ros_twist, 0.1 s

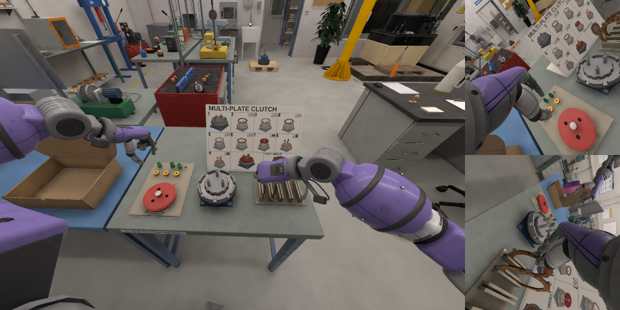R 429 -13 994, 49 10 -87, -21 98 0, 1, tips 15 36 125, 24 52 126, 6 53 126, -10 40 66. L 368 381 1073, 0 0 -100, -98 22 0, 22, tips 15 -21 125, 15 -72 126, 6 -43 74, -10 -40 66. Base. Head 14 45. Camera 83 19 1437, 69 17 -70, 24 -97 0

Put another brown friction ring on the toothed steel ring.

right_twist: {linear: {x: -0.001, y: 0.000, z: 0.042}, angular: {x: 0.00, y: 0.00, z: 0.00}}
right_gripper: {position: 0.000}
right_thumb: {thumb_x: 0.020, thumb_y: 0.130, thumb_z: -0.048}
right_index: {index_x: -0.019, index_y: -0.058, index_z: -0.020}
right_middle: {middle_x: -0.009, middle_y: -0.059, middle_z: -0.022}
right_ring: {ring_x: 0.001, ring_y: 0.010, ring_z: -0.014}
left_twist: {linear: {x: 0.000, y: 0.000, z: 0.000}, angular: {x: 0.00, y: 0.00, z: 0.00}}
left_gripper: {position: 0.021}
left_thumb: {thumb_x: 0.000, thumb_y: 0.000, thumb_z: 0.000}
left_index: {index_x: 0.000, index_y: 0.000, index_z: 0.000}
left_middle: {middle_x: 0.000, middle_y: 0.000, middle_z: 0.000}
left_ring: {ring_x: 0.000, ring_y: 0.000, ring_z: 0.000}
cmd_vel: {linear: {x: 0.000, y: 0.000}, angular: {z: 0.00}}
head: {pan: 0.00, tilt: 0.00}
